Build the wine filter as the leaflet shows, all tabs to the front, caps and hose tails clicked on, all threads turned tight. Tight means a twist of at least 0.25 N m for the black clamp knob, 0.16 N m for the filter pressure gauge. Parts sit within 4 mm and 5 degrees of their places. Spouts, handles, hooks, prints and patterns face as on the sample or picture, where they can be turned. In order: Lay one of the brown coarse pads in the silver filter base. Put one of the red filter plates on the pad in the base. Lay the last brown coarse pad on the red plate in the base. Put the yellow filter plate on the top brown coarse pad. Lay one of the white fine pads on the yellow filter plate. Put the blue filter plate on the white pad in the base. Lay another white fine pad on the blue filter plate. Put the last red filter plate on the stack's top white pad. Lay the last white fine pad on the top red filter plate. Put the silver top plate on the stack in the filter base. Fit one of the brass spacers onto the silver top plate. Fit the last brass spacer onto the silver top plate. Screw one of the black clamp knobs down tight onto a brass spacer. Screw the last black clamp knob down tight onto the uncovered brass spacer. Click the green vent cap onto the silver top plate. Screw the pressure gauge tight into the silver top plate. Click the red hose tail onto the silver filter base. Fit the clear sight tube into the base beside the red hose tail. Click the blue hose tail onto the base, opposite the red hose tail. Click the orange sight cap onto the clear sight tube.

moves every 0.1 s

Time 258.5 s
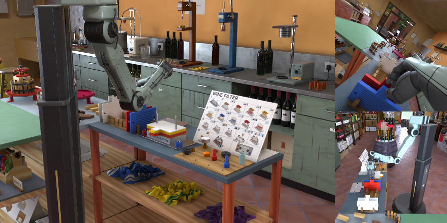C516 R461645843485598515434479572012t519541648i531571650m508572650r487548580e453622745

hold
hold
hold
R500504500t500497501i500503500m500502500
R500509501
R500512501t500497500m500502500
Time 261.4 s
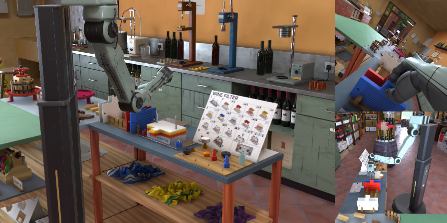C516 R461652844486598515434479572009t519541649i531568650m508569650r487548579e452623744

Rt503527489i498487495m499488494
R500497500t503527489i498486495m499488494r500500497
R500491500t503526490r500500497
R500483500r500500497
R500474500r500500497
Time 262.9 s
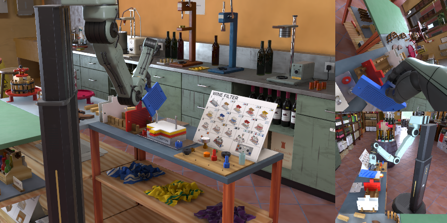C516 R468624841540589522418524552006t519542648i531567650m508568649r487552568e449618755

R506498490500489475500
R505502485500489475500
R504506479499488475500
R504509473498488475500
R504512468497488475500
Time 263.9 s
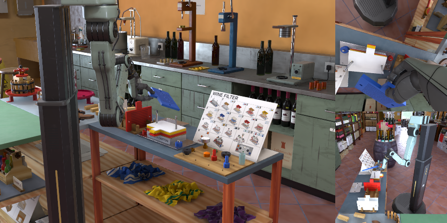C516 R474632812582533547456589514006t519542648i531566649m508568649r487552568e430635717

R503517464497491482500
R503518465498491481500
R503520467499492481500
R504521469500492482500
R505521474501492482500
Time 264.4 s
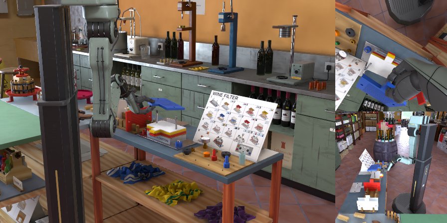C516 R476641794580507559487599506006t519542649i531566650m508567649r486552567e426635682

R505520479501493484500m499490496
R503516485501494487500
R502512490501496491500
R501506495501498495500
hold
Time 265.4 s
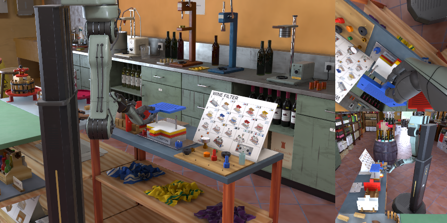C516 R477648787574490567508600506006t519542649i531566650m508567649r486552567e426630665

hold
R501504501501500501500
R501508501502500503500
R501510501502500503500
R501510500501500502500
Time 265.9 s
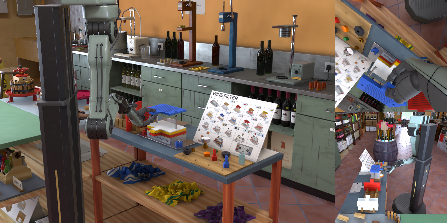C516 R477650787574491567505600508006t519542649i531566650m508567649r486552567e425630665

R501509500
R500507500
R500505500
R500505500500500500500
Rt504529488m499491497
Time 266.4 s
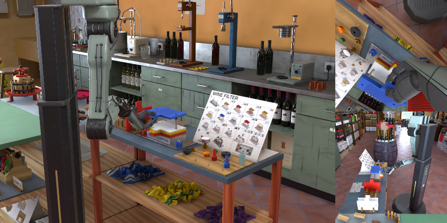C516 R477655787574492567503600508006t519542649i531566650m508567649r486552567e425630665

hold
hold
R500502500498500502500
R500505500496500504500
R500507500495500506500
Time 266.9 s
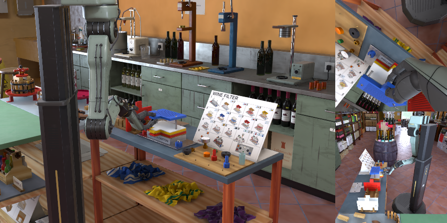C516 R477657787574497567500600505006t519542648i531567650m507568649r486552567e425630666

R500508500494500507500
R500508500494499507500
R500508500494499507500
R500508500494500506500
R500506500495501505500
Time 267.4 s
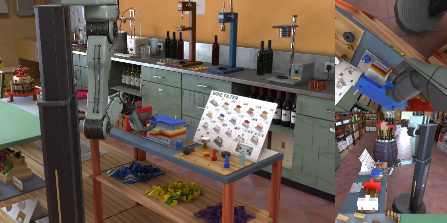C516 R477662787573515567486599493006t519542648i531567650m507568650r486552567e422632671

R500503500
R500501499499500501500
hold
hold
Rt503522492i498491497m500492497
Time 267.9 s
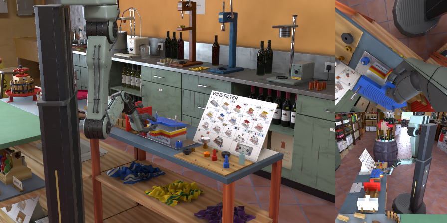C516 R478663787573519566483598490006t519542648i531567650m507568650r486552567e422632673

Rt501507498i499497499m500497499
Rt500499500i500501500m500501500
hold
R500499500t500499500
Ri500500499m500500499
Rt500497499i500502499m500502499
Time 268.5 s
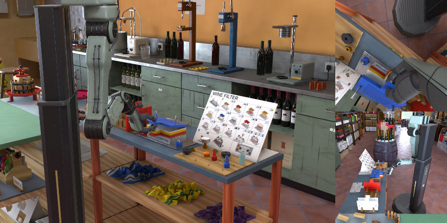C516 R477663787573519566483598490011t519541648i532570650m508571650r486552567e422632673

Rt500496500i500503500m499504500
Rt500497500i500503500m499504500
Rt500499500
Rm500503500
R499500500i500499500
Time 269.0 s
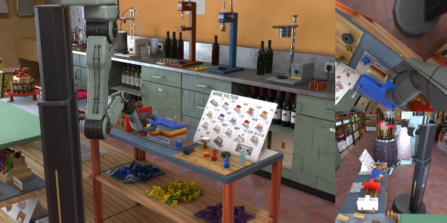C516 R478663787573519566483598491017t519537648i532573650m507573649r486552567e422632673

R498500499
R496502496
R493505493
R492507492
R493507493m500502501
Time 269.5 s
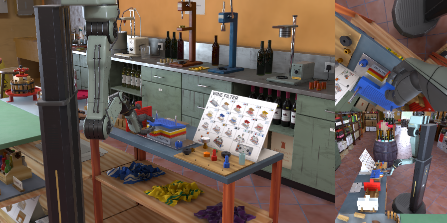C516 R475665785573519566483598490018t519538648i532573650m507575649r486552567e423632669

R492504492m500499500
R488501493500500501500
R483492503500503505500i499499500m500498500
R478484516500507510500i499501500r500499504
R475481529500511514500t500500501m501500500r501497507
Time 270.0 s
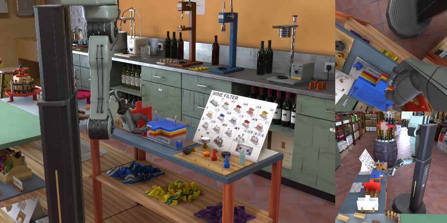C516 R467662785574524562476597492017t519538648i531573650m507574650r486551568e427632671

R475481538500512516500r501497508
R477482541500512517500i500501500r501498507
R478483542500513517500r500500505
R479484542500513517500r500500504
R479486544500512518500t501500500
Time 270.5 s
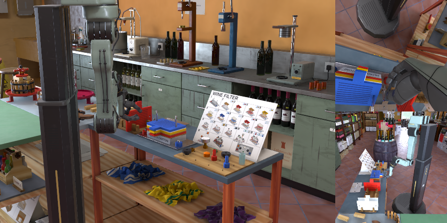C516 R456655804577544546450586501018t519538649i531574650m508574650r487548578e427636707

R480487546500513519500
R480487549500514519500
R479488551501514520500
R478488553501514521500
R478488555501515522500
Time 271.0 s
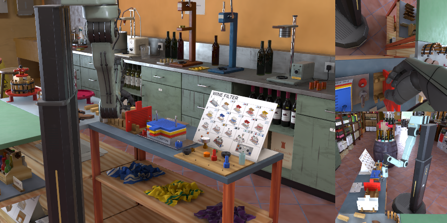C516 R442649833564573526423560520018t520538649i531574650m508574650r487548580e428628741

R478489556501516523500
R478490555501516523500
R478489555502515522500
R478489555502515522500
R478490554502516523500
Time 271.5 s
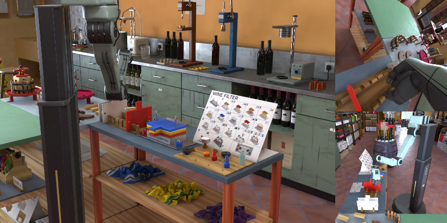C516 R429644863535593511415526546018t520538649i531574650m508574650r487548580e432612767

R478491553502516523500
R479492551502515522500
R481494546502514520500
R484498540502513517500
R487505533503511514500
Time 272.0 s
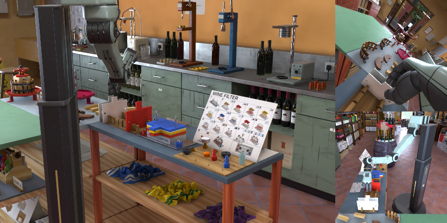C516 R418640887502600506426498567018t520538649i531574650m508574650r487548580e435594783

R491511523503507510500
R496515511
R500513503502501501500
hold
hold
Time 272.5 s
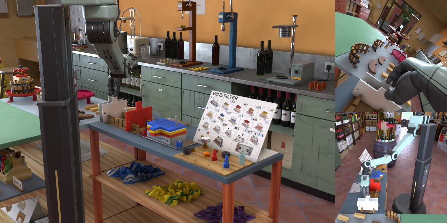C516 R414646895491599509433488573018t520538649i531574650m508574650r487548580e435590786

hold
hold
hold
R500504500t500503500i500497500m500497500
R500509500t500507498i499497499m500497499r500500499
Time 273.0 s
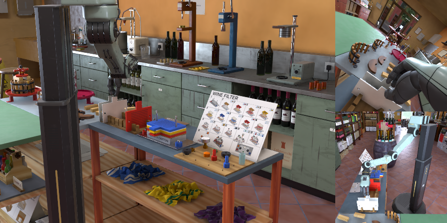C516 R414647895491599509433487573015t520539649i531573650m508573650r487548580e435590786

R500512500t500502500i500499500m500499500r499500500
R500513500t500504499i500498500m500499500r499500500
R500513500t501511497i499494499m500495498r500501498
R500510500t500501500i500499500m500499500r501500500
Rt500495501i500502500m500501501
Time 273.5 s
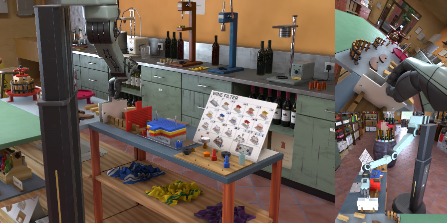C516 R414653895491599509433487573005t520546647i530569649m508570649r487549579e435589786

R500501499t499492502
hold
Rt500499500
hold
Rt500502500m500498500
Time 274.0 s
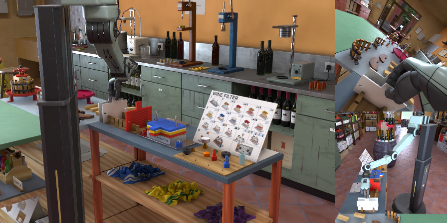C516 R414653895491599509433487573012t520541648i530572650m508571650r487548579e435589786

Rt500504500i500496500m500495500
Rm500495500
Rt500504500i500496500m500495500
Rt500504500i500496500m500495500
Rt500504500i500496500
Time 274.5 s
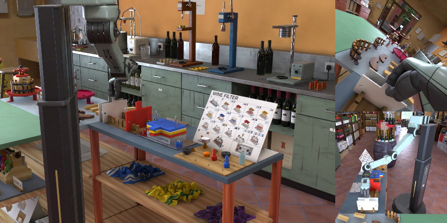C516 R414653895491599509433487573002t520545649i531566650m508565651r487548579e435589786

Rt500499500i500496500m500500499
Rt500503499i500499500m500497499
Rt501509497i499498499m499495498r500500498
Rt501516495i499496498m499492497r500500496
Rt502517494i499494497m499492496
R500494500r500500496
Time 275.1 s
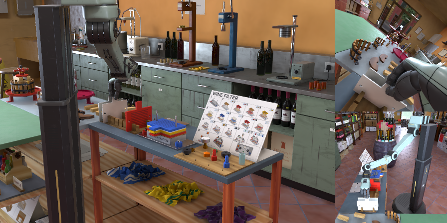C516 R414653895491599509433487573000t520546648i531565650m508564650r487548576e435589786

R500487500m500491496r500500497
R500478500t501515495r500500497
R500471498499500499500r500501497
R501466493499499496500
R501465487499498493500r500501497
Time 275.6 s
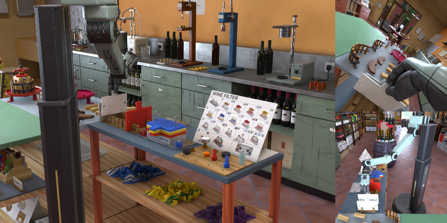C516 R414643895493599509433489573000t520546648i531565649m509564650r487549571e435591785

R502468480498497489500
R503470475498497485500i498494498r499501498
R504471471498496482500
R506469466497494478500r500502499
R508469462497493475500
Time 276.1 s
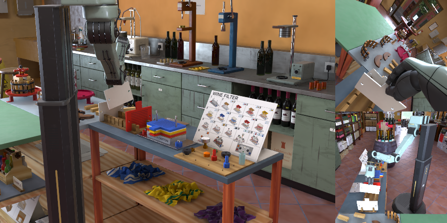C516 R418623880523597507428512568000t520546648i530565650m509564650r486551568e429598780

R509473462498493474500
R510479463499492473500
R513485463499492472500
R515492463498492473500
R518498463498491473500
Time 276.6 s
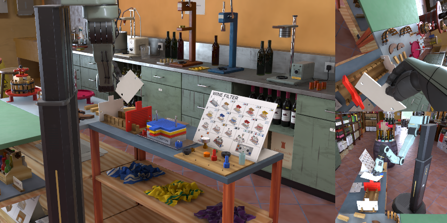C516 R426612859565575513433547557000t520546648i530565650m509563650r487552568e419606772

R522505462498489473500
R526512459497488474500
R528517457495488476500
R530521457494488478500
R531524458494487480500
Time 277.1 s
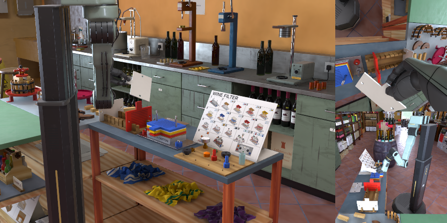C516 R441617837587542527450577541000t520546648i530565650m509563650r487552568e418623750

R531526459494487482500
R530526459493488484500
R530527459492488486500
R531526460493487487500
R530526460493487488500
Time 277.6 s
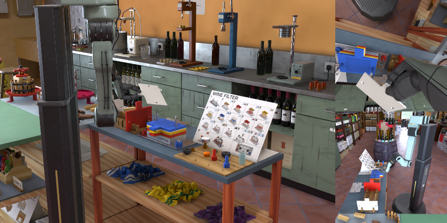C516 R457631816586522546467592519000t520546648i530565650m509563650r487552568e425635717

R530526459493488488500
R530526460493488488500
R529526460494489487500
R526523464495490487500
R523521469496492488500
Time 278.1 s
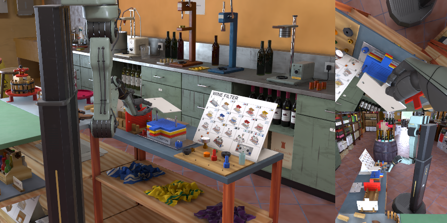C516 R473644795578509562487599502000t520546648i530565650m509563650r487552568e427635681

R517515478497494490500
R510510486498496493500
R505505493
hold
hold
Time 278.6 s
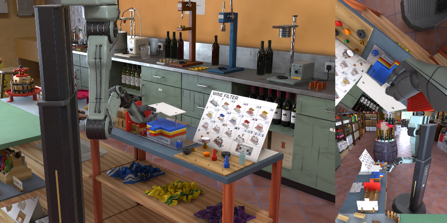C516 R478648787574504567497600498000t520546649i530565650m509563650r487552568e424632670

hold
hold
R500505501498500497500
R500509501496499495500
R500511501496499495500
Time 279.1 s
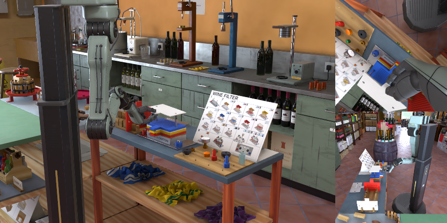C516 R478650788574503567501600495000t520546649i530565650m509563650r487552568e425632670

R500511501497500496500
R500509501
R500508500
R500507500
R500505500
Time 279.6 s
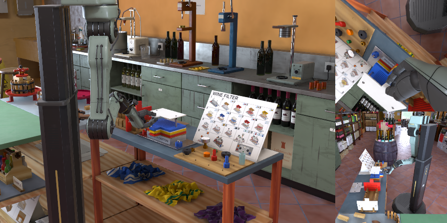C516 R478655788574502567505600492000t520546649i530565650m509563650r487552568e426632670

hold
R500501500
hold
hold
hold
R500501500498500502500
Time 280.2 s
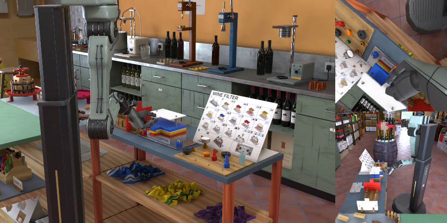C516 R478656788574503567504600491000t520546649i530565650m509563650r487552568e426632670

R500502500496500504500
R501502500494499505500
R501502501493499507500
R501503501493500507500
R501503501494500507500
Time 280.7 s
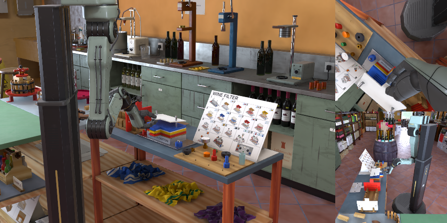C516 R478659788572519567492598480000t520546649i530565650m509563650r487552568e424633676

R501503500494500506500
R501502500495500505500
hold
hold
hold
Rt500511496i500495498m499494497
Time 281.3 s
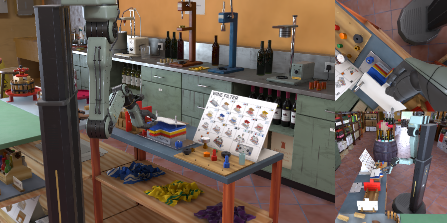C516 R478660788570527566487596475000t520546649i530565650m509563650r487552568e424634680

R500499500t500504499i500498499m499498499
Rt500499500i500501500m500501500
hold
Ri499501500m500501500
Rt500499500i500501500m500501500
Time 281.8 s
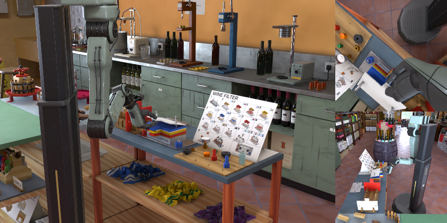C516 R478659788571527566487596475003t520544649i530567650m509565651r487552568e424634680

Rt500497500i500503500m500503500
Rt500495499i500505500m500506499r500499503
Rt500497499m500506499r500497507
Rt500499500i500503500r500497508
Rm499502500r500499506
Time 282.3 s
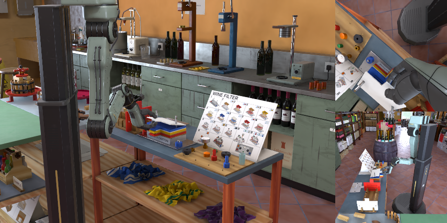C516 R478659788571527566487596475012t520540648i530572650m509570649r487549575e424634680

R500499500r500500505
R499499499m499502501
R496501497t499500500i500499500
R493503494
R492505492m501500500
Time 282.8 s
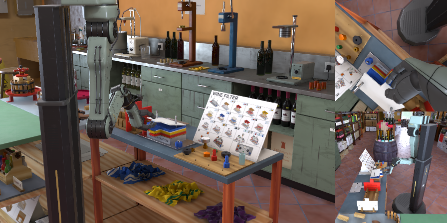C516 R476660787571527566487596475013t519540649i530572650m508572650r487549579e424634678

R492507492m501501500
R492506492
R491503493500501501500
R490497500500505506500
R488490510499508511500m500499500
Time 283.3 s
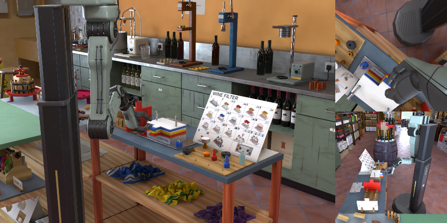C516 R471661784572531562480595476013t519540649i530572650m509572650r487549579e425633675

R489486521499512515500
R491486529500516518500
R492487535501518520500
R492488537502518521500
R493489537502519521500
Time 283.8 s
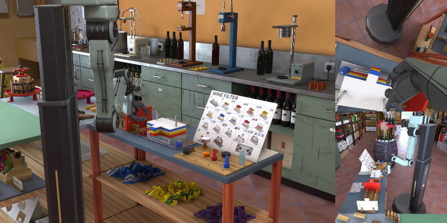C516 R466655800572556540443581490012t519540649i530572650m509571650r487549579e428636705

R493490537503519521500
R493490536503519522500
R494490535503518522500
R495489535503518521500
R495489534502518521500
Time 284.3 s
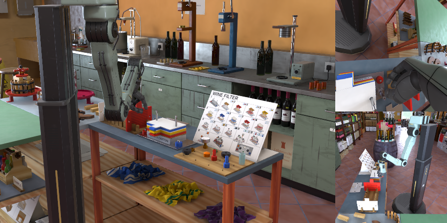C516 R462651819556580520417552520012t519540649i530572650m509571650r487549579e436631732

R495488533502518522500
R495486533503518522500
R495485532502518522500
R496486531502518522500
R496486530502517521500
